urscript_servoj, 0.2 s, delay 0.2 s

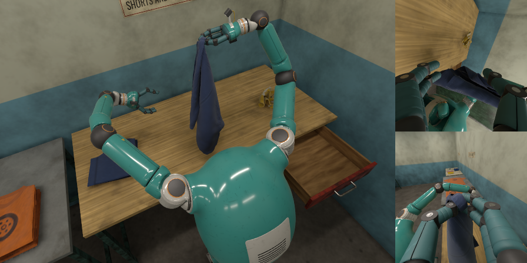R joints 109 68 -20 87 128 -70 81, 435 -95 1462, 19 97 -18, 98 -19 -1, 0, tips 0 -3 143, 12 7 147, -12 2 146. L joints 129 61 -123 60 14 75 -86, 603 131 1136, -4 -90 -44, 16 -44 88, 81, tips 0 51 146, 12 -48 146, -12 -47 147. Torso joints 438. Base. Camera -338 269 1871, 63 -24 -73, -43 -90 -8
servoj([1.9086, 1.1796, -0.3423, 1.5248, 2.2264, -1.2226, 1.4164]) # right
rq_move(255) # right
set_thumb([0.000, -0.003, 0.143]) # right
set_index([0.012, 0.007, 0.147]) # right
set_middle([-0.012, 0.002, 0.146]) # right
servoj([2.2546, 1.0668, -2.1481, 1.0544, 0.2408, 1.3116, -1.4956]) # left
rq_move(92) # left
set_thumb([0.000, 0.051, 0.146]) # left
set_index([0.012, -0.048, 0.146]) # left
set_middle([-0.012, -0.047, 0.147]) # left
set_torso([0.438])
set_base([0.000, 0.000, 0.0000])

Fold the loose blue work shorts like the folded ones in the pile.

servoj([1.9114, 1.1791, -0.3428, 1.5229, 2.2266, -1.2228, 1.4174]) # right
set_thumb([0.000, 0.016, 0.132]) # right
set_index([0.012, -0.013, 0.137]) # right
set_middle([-0.012, -0.016, 0.137]) # right
servoj([2.2786, 1.0115, -2.1596, 1.0096, 0.2478, 1.3830, -1.2514]) # left
rq_move(107) # left
set_thumb([0.000, 0.046, 0.146]) # left
set_index([0.012, -0.043, 0.146]) # left
set_middle([-0.012, -0.043, 0.147]) # left
